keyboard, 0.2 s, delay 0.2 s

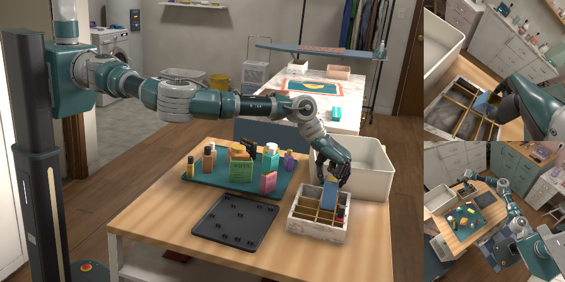R 348 491 971, 1 100 -1, 93 -1 -36, 19, tips 14 23 124, 15 69 125, 6 45 63, -10 43 56, -22 42 51. Base. Camera 618, 2 37 93, 100 -4 0

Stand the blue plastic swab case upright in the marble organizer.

> f5 x15
